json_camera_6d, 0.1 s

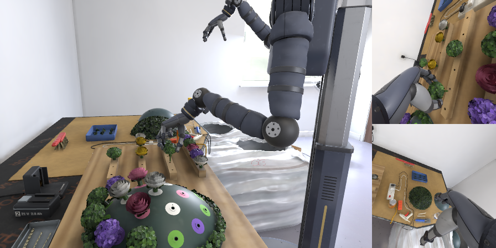R 161 -477 1366, -1 97 24, -93 -10 36, 96, tips 15 -12 123, 21 106 124, 4 106 125, -13 107 122, -28 104 102. L -60 88 915, -15 98 -9, 92 11 -38, 41, tips 15 -17 124, 24 -73 125, 6 -73 125, -10 -40 59, -22 -41 54. Base. Camera 471, 1 -97 -24
{"right": {"position": [0.161, -0.477, 1.366], "rotation": [-0.369, 0.222, -0.903, -0.929, -0.096, 0.356], "gripper": 0.096, "thumb": [0.015, -0.012, 0.123], "index": [0.021, 0.106, 0.124], "middle": [0.004, 0.106, 0.125], "ring": [-0.013, 0.107, 0.122], "little": [-0.028, 0.104, 0.102]}, "left": {"position": [-0.060, 0.088, 0.915], "rotation": [0.368, 0.141, 0.919, 0.917, 0.106, -0.384], "gripper": 0.041, "thumb": [0.015, -0.017, 0.124], "index": [0.024, -0.073, 0.125], "middle": [0.006, -0.073, 0.125], "ring": [-0.010, -0.040, 0.059], "little": [-0.022, -0.041, 0.054]}, "base": [0.000, 0.000, 0.000]}

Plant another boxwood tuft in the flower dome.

{"right": {"position": [0.161, -0.477, 1.365], "rotation": [-0.369, 0.222, -0.903, -0.929, -0.097, 0.356], "gripper": 0.096, "thumb": [0.015, -0.012, 0.123], "index": [0.021, 0.106, 0.124], "middle": [0.004, 0.106, 0.125], "ring": [-0.013, 0.107, 0.122], "little": [-0.028, 0.104, 0.102]}, "left": {"position": [-0.053, 0.084, 0.873], "rotation": [0.351, 0.112, 0.929, 0.924, 0.117, -0.364], "gripper": 0.026, "thumb": [0.016, -0.027, 0.123], "index": [0.023, -0.069, 0.125], "middle": [0.006, -0.069, 0.124], "ring": [-0.010, -0.042, 0.057], "little": [-0.021, -0.040, 0.052]}, "base": [0.000, 0.000, 0.000]}
